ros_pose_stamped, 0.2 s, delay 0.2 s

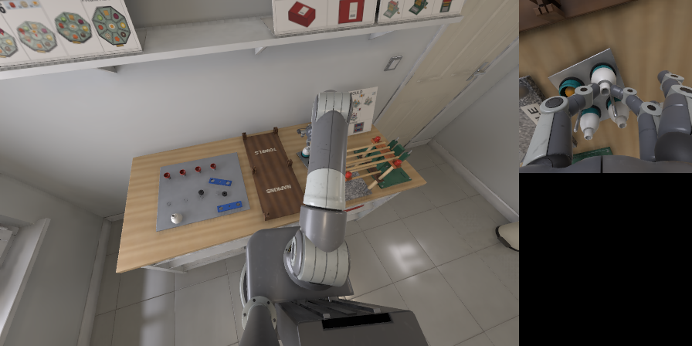R 717 -219 93, 7 0 -100, 99 -11 6, 14, tips 0 -20 175, 30 94 177, 0 17 177, -30 94 176. Base. Head -5 57. Camera 7 152 922, 54 -4 -84, -8 -100 0
pose: {position: {x: 0.7174, y: -0.2188, z: 0.0930}, orientation: {x: 0.745, y: 0.666, z: 0.026, w: 0.020}}
gripper: {position: 0.0141}
thumb: {thumb_x: 0.0000, thumb_y: -0.0203, thumb_z: 0.1748}
index: {index_x: 0.0303, index_y: 0.0944, index_z: 0.1766}
middle: {middle_x: 0.0000, middle_y: 0.0171, middle_z: 0.1767}
ring: {ring_x: -0.0303, ring_y: 0.0944, ring_z: 0.1758}
base: {forward: 0.0000, left: 0.0000, turn_left: 0.000}
head: {pan: -0.081, tilt: 0.997}

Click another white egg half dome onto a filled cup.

pose: {position: {x: 0.7164, y: -0.2177, z: 0.0874}, orientation: {x: 0.744, y: 0.667, z: 0.022, w: 0.015}}
gripper: {position: 0.0003}
thumb: {thumb_x: 0.0000, thumb_y: -0.0179, thumb_z: 0.1738}
index: {index_x: 0.0303, index_y: 0.0943, index_z: 0.1767}
middle: {middle_x: 0.0000, middle_y: 0.0126, middle_z: 0.1758}
ring: {ring_x: -0.0303, ring_y: 0.0945, ring_z: 0.1758}
base: {forward: 0.0001, left: 0.0000, turn_left: 0.000}
head: {pan: -0.080, tilt: 0.997}
